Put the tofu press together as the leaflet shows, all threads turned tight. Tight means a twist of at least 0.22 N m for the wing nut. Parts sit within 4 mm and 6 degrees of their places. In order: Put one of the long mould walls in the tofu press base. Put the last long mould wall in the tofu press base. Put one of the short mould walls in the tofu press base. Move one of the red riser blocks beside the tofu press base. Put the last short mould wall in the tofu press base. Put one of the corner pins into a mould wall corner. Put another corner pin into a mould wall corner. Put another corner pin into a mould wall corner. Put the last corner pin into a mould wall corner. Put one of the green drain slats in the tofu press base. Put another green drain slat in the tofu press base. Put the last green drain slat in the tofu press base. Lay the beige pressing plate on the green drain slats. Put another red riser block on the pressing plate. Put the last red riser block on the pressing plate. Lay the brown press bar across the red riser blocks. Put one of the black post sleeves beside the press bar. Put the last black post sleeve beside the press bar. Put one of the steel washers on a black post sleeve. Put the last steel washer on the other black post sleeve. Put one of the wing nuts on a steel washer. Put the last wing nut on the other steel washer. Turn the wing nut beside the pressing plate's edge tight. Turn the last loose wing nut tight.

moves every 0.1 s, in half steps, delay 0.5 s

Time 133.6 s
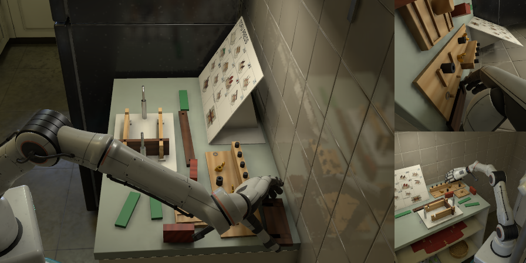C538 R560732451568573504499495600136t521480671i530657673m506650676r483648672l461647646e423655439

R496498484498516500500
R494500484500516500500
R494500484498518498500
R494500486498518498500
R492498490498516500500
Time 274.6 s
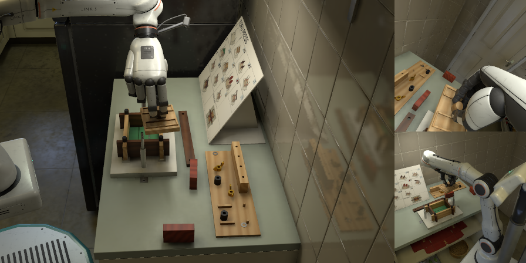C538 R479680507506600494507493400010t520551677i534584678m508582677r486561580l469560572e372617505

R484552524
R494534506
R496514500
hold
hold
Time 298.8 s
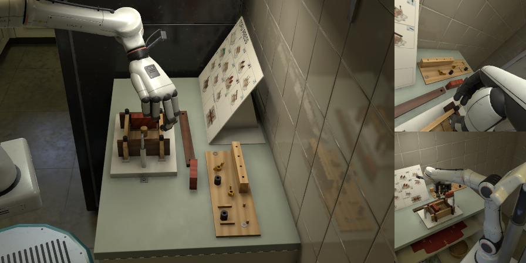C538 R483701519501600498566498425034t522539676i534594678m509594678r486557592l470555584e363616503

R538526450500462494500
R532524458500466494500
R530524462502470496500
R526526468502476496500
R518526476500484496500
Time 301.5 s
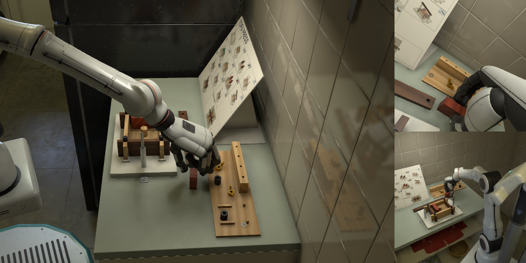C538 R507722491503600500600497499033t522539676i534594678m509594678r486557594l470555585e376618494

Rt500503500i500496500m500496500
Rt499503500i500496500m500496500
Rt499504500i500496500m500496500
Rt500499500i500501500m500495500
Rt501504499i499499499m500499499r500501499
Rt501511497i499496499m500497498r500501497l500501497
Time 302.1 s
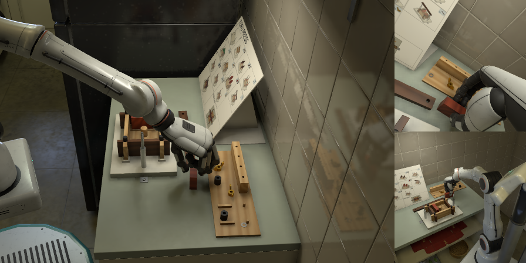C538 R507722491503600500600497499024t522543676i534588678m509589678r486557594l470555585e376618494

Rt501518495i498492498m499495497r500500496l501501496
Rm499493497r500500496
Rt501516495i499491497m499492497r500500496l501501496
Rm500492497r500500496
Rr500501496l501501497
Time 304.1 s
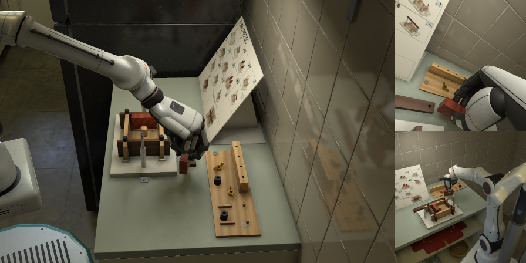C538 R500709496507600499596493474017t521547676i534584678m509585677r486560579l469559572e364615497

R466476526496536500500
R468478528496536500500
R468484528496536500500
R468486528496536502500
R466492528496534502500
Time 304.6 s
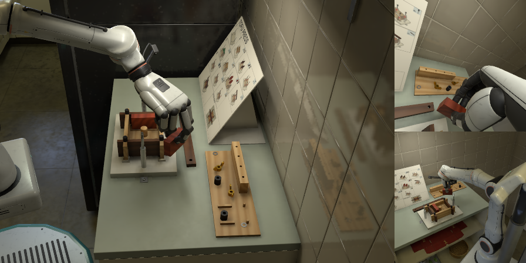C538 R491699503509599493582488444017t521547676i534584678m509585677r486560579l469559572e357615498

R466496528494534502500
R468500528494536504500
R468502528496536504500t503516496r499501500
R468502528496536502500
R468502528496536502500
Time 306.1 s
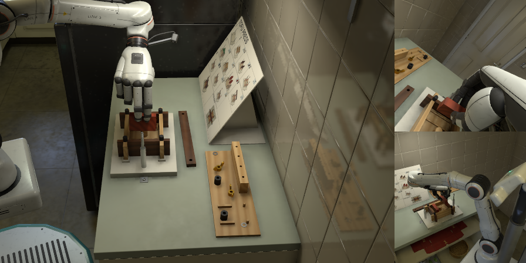C538 R467699522497597478506478403017t522547676i534584678m509585677r485561580l469559572e376620514

R500498498
hold
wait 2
R500508496500496500500
R500520496500494500500
R500530498
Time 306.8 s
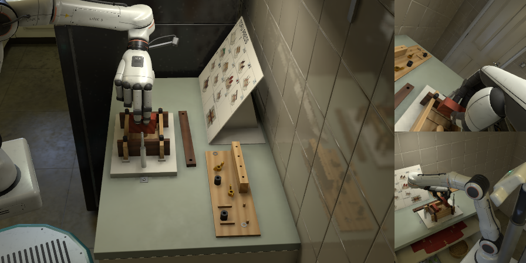C538 R467700522497597478506478403017t522547676i534584678m509585677r485561580l469559572e377620514

R500532498
R498530498
R498522498t501516495i498491497
R498514500
R500508500
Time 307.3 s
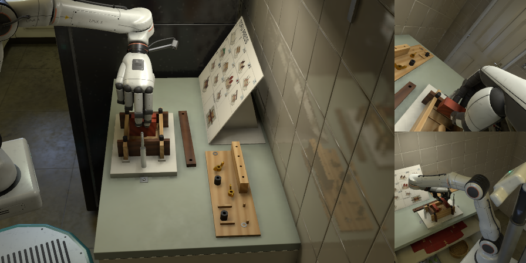C538 R467703522497597478508478403017t522547676i534584678m509585677r485561580l469559572e377620514

R502502500
R502500502
R502500504502500500500
R502498502504500498500
R500500494512500496500
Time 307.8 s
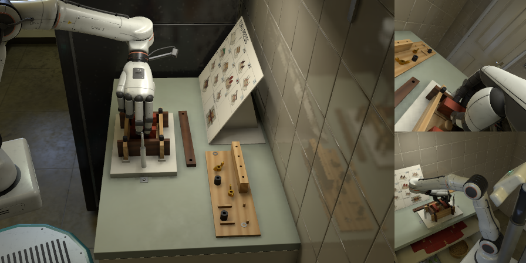C538 R467710522497597477508478403017t522547676i534584678m509585677r485561580l469559572e378621515

R496502488520500494500
R496500486522500494500
R496502486520500494500
R496502488512500496500
R494502492
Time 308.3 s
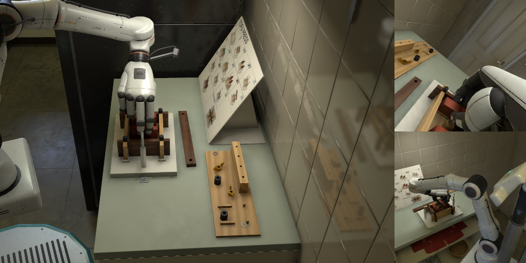C538 R468710523498598480508480402017t522547676i534584678m509585677r485561580l469559572e379621515

R496502496502500500500
hold
hold
hold
Rt501508498i499495499m500496499
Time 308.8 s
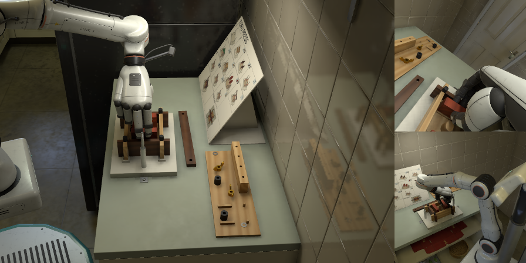C538 R468711520502600495508495400017t521547676i534584678m509585677r485561580l469559572e372618509

Rt500499500i500499500m500499500
R498500498i500501500m500501500
Rt500499500i500502500m500502500
R498500500t500499500i500503500m500503500
Rt500498500i500503500m500503500
Rt500497500i500503500
Rt500499500i500503500
R500496498t500499500i500504500m500502500
R502480500500496500500t500495500i500510500m500507500r501500504l500498505
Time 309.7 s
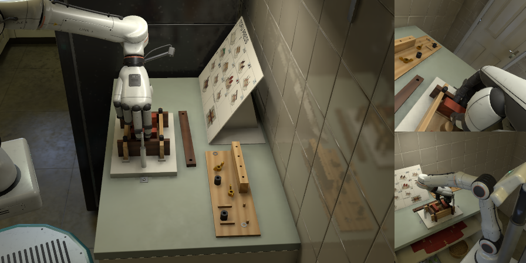C538 R467711520502600496508496400021t521544677i534586678m509587678r485561580l469559572e371618508

R508464504500488500500i500511500r501498505l500498504
R522466510500470500500i500505500r501497510l500497508
R536476518500452500500i500499500l500500505
R540482522502442500500r499500505l501500504
R542482522504440498500r499500503l501500502
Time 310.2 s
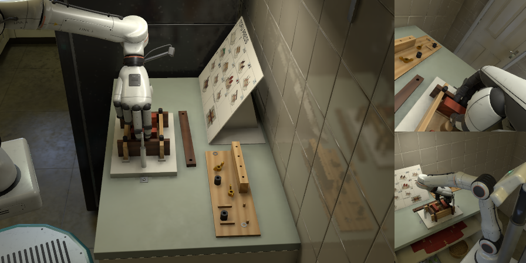C538 R467711520502600496508496400026t521542677i533589677m509590678r485561580l469559572e371618508

R542486522504440498500r499500503l501500502
R544492522502440498500l501500502
R544502524504440498500r500499502l501499502
R544512524504440498500
R544520522504440498500
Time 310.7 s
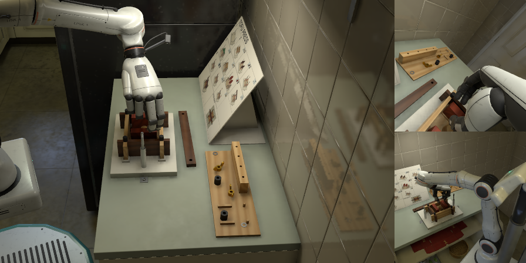C538 R475703525502600497545496411038t521537676i533596678m509596678r486558591l469557581e365616505

R544528522504440498500
R544536524506440498500
R542542524506442498500
R540546520504446498500
R536550518504450498500
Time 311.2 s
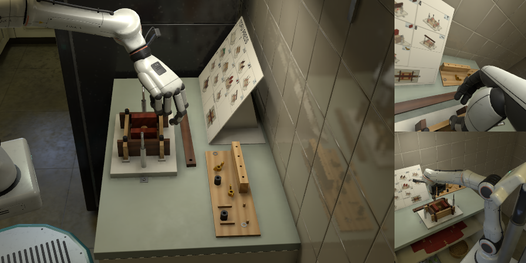C538 R486703531502600499583498444038t521537676i533596678m509596678r486557594l470556584e364616503

R526548510504466498500
R514546504504484496500
R504532500
R498514498502500498500
R498500498
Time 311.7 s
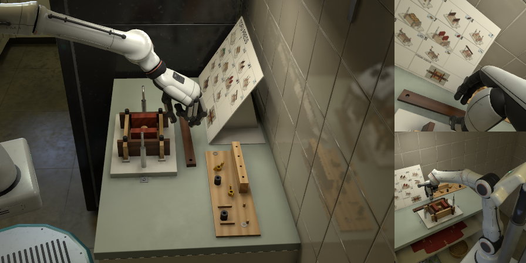C538 R499715539499600502600501501038t521537676i533596678m509596678r486557594l470555584e374618504

hold
hold
R498506500
R498518500
R498522500
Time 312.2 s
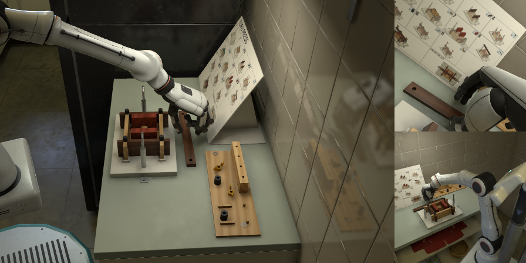C538 R502724540500600503599499513038t521537676i533596678m509596678r486557594l470555584e377619504

R498516500
R500508500
R502508500
R504510500
R506514500i500501500m500499500
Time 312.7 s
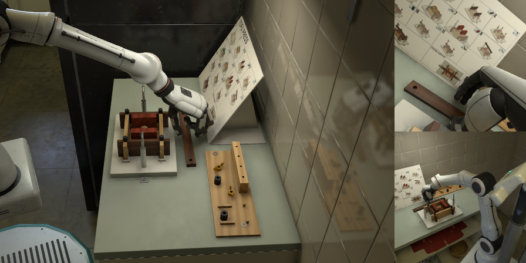C538 R502726540500600503599499512038t521537676i533596678m509596678r486557594l470555584e378619504

R502510498i500497500m500495500
hold
R494506498t500501500m500495500
R492506498i500497500m500495500
Ri500497500
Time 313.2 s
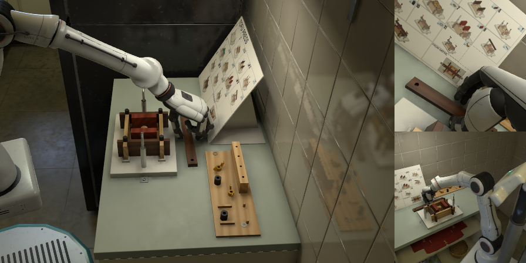C538 R503730541500600503599499512038t521537677i533596678m509596678r486557594l470555584e380620505

Ri500497500m500496500
Ri500497500m500499500
Ri500497500m500501500
Ri500497500
Ri500497500
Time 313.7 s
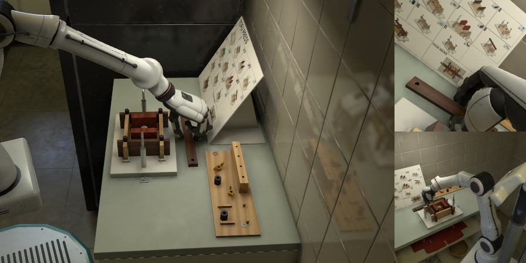C538 R502730541500600503599499512031t521538676i533592678m509589678r486557594l470555584e380620505

Ri500496500
Rt500506499i500499499m500498499r500500499
Rt501514497i499496498m499494498r500500496l500501497
R496506498t502523494i498492497m499491496l501500496
Rr500500496l501501496
Ri499491498m500491497r500500496l501501496
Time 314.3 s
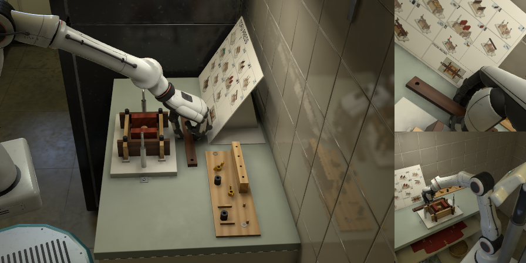C538 R502730541500600503599499512028t521538676i534587678m509588677r486557594l470555584e380620505

Rr500500496
Rr500501496l500501497
R498490498i499491497r500501496l500501497
R496468498
R490436496r500501496l500501497
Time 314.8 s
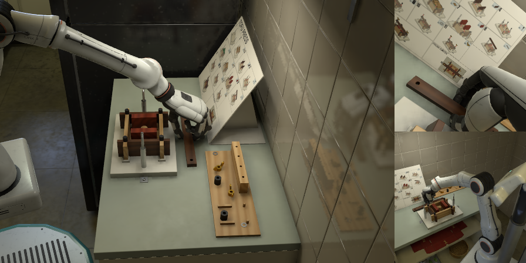C538 R502730540500600503599500512025t521540676i533587677m508587677r486557590l470556581e380620505

R480410494
R464404490500502500500
R448408486r499502498l500501499
R434418482500502502500
R426424480500502502500
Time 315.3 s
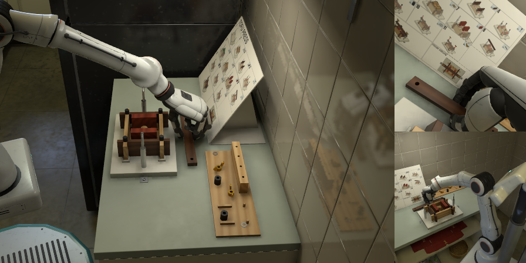C538 R502726540500600503599499512024t521540676i534586678m509586677r486558584l470558575e377619504

R420428478500504502500i498491497r500502499
R420430478
R422438478500502504500
R424448478500502504500
R442480484
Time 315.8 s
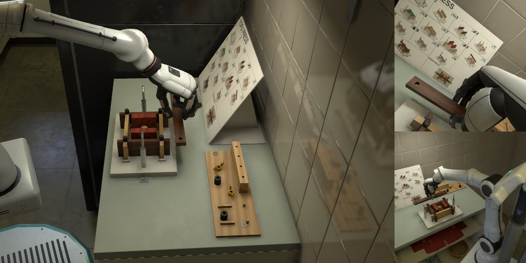C538 R491704537501600503599498511024t521540676i534586678m509586677r486559580l469560573e361615500

R470516492498502504500
R490528498
hold
hold
R500502498500496500500
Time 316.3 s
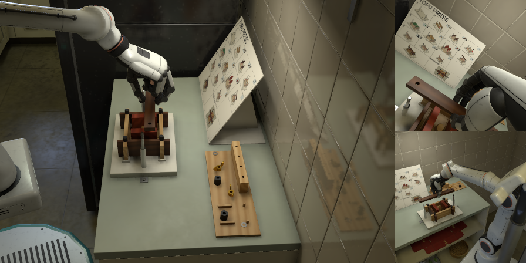C538 R469686531502600504600498508024t521540676i533586678m509586677r486561580l469560573e334616493

R502506498500494500500
R502508498
R500506500
R498506500
R500506498
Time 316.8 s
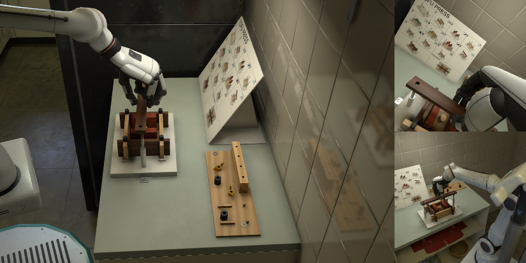C538 R467690530500600503600499507024t521541676i533586678m509586677r486561580l469560573e334616493

R500508498
R500508498
R498504500
hold
hold
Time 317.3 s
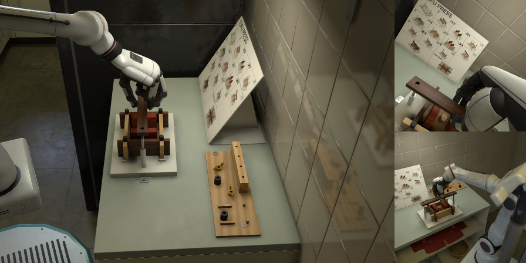C538 R467692530500600503600500510024t521541676i533586678m509586677r486561580l469560573e335616493

hold
R500506498
R500514498500502500500
R500516500
R500512500
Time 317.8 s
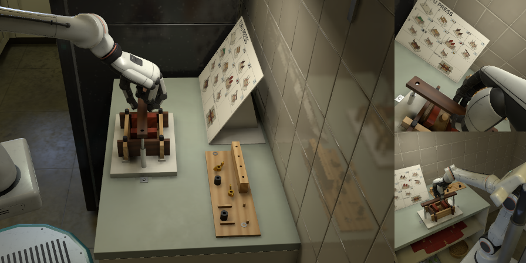C538 R467693530500600503600499509024t521541676i533586678m509586677r486561580l469560573e335616493

R500510500
R500508498
R500506498
R500506500
hold
hold
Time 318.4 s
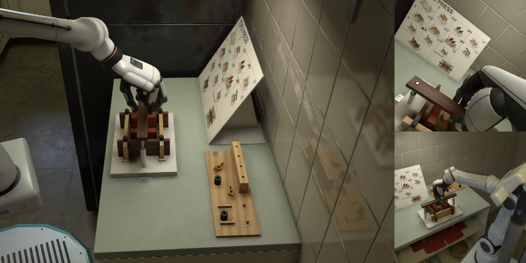C538 R467696530500600503600500509024t521541676i533586678m509586677r486561580l469560573e336615493

hold
R498512498
R498526498
R498530498
R498526500
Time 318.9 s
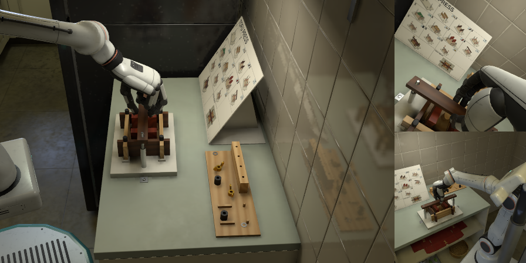C538 R467699530500600503600500509024t521541676i533586678m509586677r486561580l469560573e336615493

R500520500
R500516498
hold
hold
R498500500
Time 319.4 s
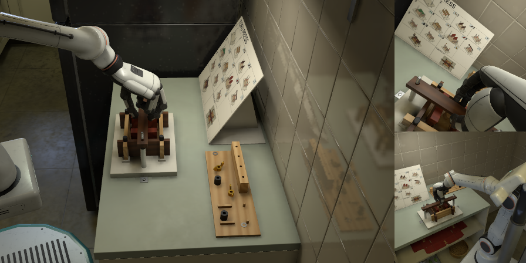C538 R467703530500600503600500509024t521541676i533586678m509586677r486561580l469560573e337615493

hold
Rt500515496i499493498m499493497
Rt500505499i500498499m500498499
Rt500499500i500501500m500501500
Rt500499500i500501500m500501500
Rt500499500i500502500m500502500
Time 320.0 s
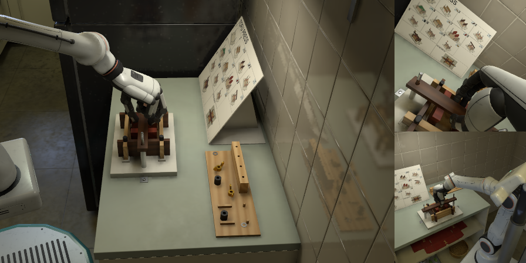C538 R467706530500600503600499509024t521541676i533586677m509586677r486561580l469560573e338615494

Rt500498500i500502500m500502500
Rt500496500i500504500m500504500
Ri500504500r500500501l500500501
Rt500499500i500505500m500505500r500500504l500500504
Rt500502500i500504500m500504500r500499506l501497507
Rr500495507l502495506
Rr500497508l501497505
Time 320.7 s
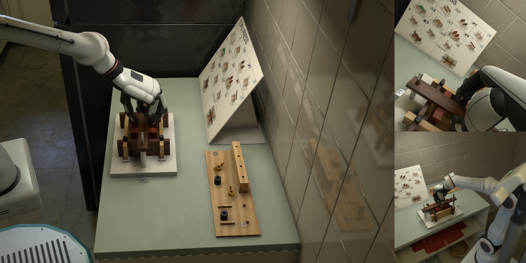C538 R467706530500600503600500509030t521538676i533589678m509589677r486561580l469560573e338615494

R500500498r500499506l501498504
Rr500501504l501500503
Rr500500503l501500502
R500496500t500502500i500499500m500498500l500501502
R500478500i500500501m500499500l500500501
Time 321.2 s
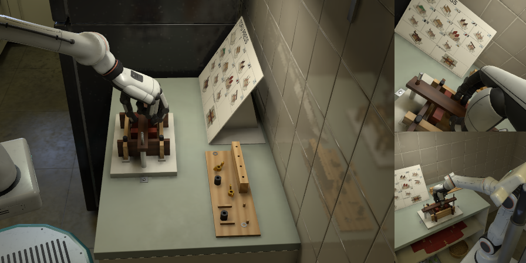C538 R467706530500600503600500509038t521536676i533595678m509595677r486559586l469557579e338615494

R504458496498496500500t501509499i500497500m500496499r500500497l500501498
R522454482498488498500t500500501i501500500m500500501r500499500l501500500
R542464468500478498500t500507499i500496499m500496499r500500498l501500499
R554488458500472500500t499497500i500499500m500501500r500500502l500500502
R560508452500468500500t500498500i500500501m500501500l500500501
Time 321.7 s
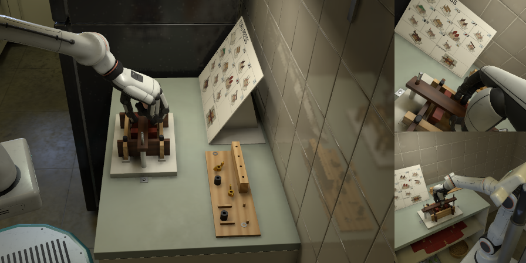C538 R467706530500600503600500509037t521537676i533595678m509595678r486557593l470555584e338615494

R562520450502466498500i500501501
R566522446502466496500
R566522446500466496500
R568522444500464496500
R566522444500464498500
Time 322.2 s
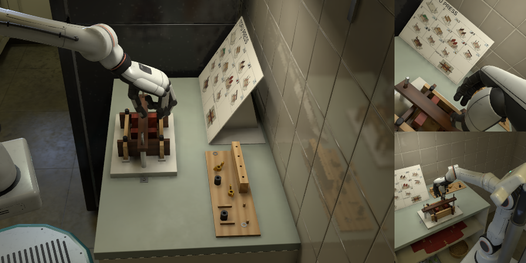C538 R475698524501600502597499523027t521544676i534592678m509592677r486557592l470556583e343615496

R566522446500466498500
R566520446502466496500
R566520446502466496500
R566520446500466496500
R566522448500466498500
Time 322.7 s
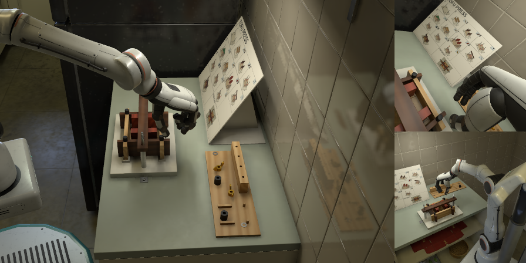C538 R493704510501600502584498554032t521540676i534593679m509594678r486557594l470556585e367616495

R562528450500468498500
R556536454502470498500
R536540468500480498500
R514540486500492498500
R502522500500498498500
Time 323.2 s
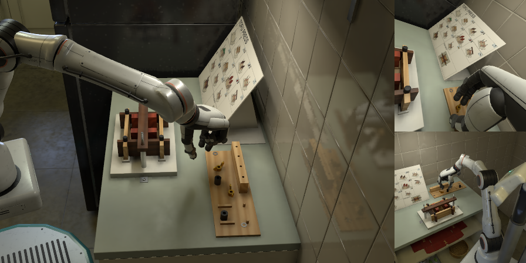C538 R512710496502600503562497579032t521540676i534593679m509594678r486557594l470556585e395627486

R498506500
R498498500
hold
hold
hold
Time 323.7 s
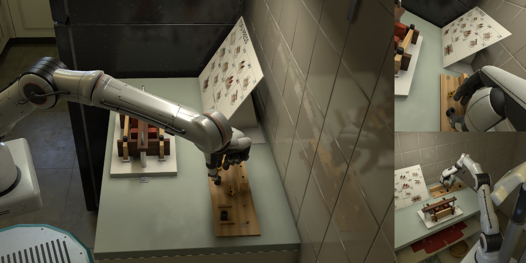C538 R524720486502600504542495590032t521540676i534593679m509594678r486557594l470556585e415645478

R498496502
R496496504
hold
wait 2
R498516498
R498534496
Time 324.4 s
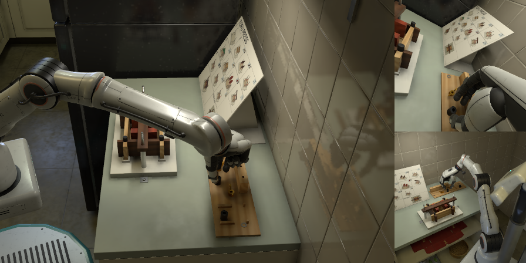C538 R524721486502600504542495590032t521540676i534593679m509594678r486557594l470556585e415645478

R496536498
R498522500
R498508500
R498502500
hold
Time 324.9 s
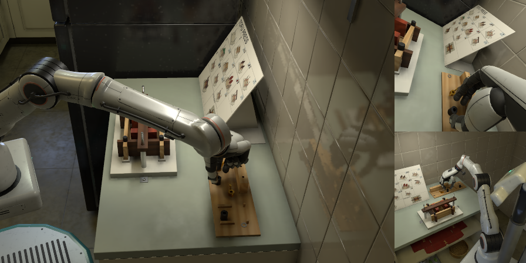C538 R524723486502600504542496590032t521540676i534593679m509594678r486557594l470556585e414645478

Rt500502500i500496499m500498500
Rt500504500i500493499m500496500
Rt500504500m500496500
Rt500504500i500496500m500496500
Rt500503500i500496500m500496500
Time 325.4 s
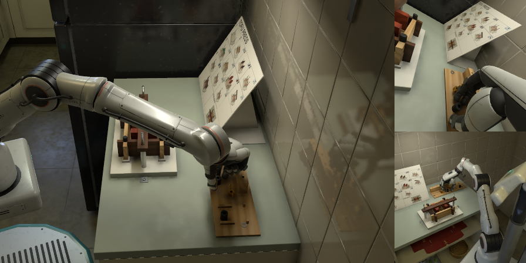C538 R524728486502600504542495590032t521540676i534593679m509594678r486557594l470556585e415646478

Rt500503500m500496500
Rt500503500i500496500m500496500
Rt500504500i500496500m500496500
Ri500496500m500496500
Rt499504500i500496500m500495500
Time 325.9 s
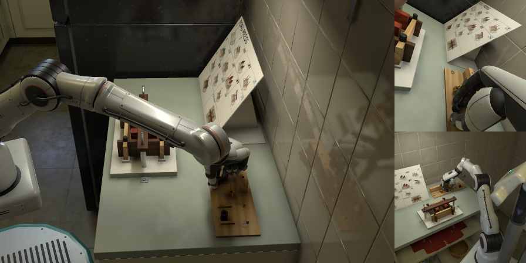C538 R524728486502600504542495590021t522544676i534586678m509589678r486557594l470556585e415646478

Rt499499500i500495500m500501500
Rt500504499i499499499m500499499r500500499
Rt501508497i499499498m500497498r500500496l500501497
Rt501511497i499499499m500496498l501501496
Rt501507498r500500496
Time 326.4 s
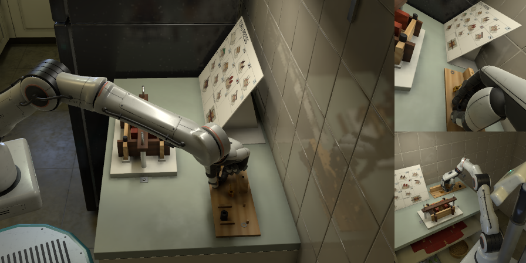C538 R524728486502600504542495590012t522548677i534580678m509583678r486557594l470556585e415646478

Rr500500496l501501496
Ri499496499r500500496
Rr500501496l500501497
Rr500501496l500501497
R496494502r500501496l500501497
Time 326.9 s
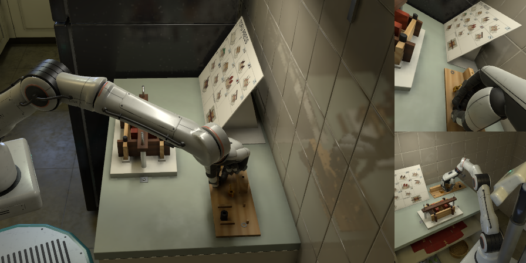C538 R524728486502600504542495590009t522551676i534580678m509583678r486557590l470556581e415646478

R492480508t500507498r499501496l500501497
R484464518l500501497
R466456540r499502498
R448458562r500502498
R440458574500500502500t500508498i499496498m500495498
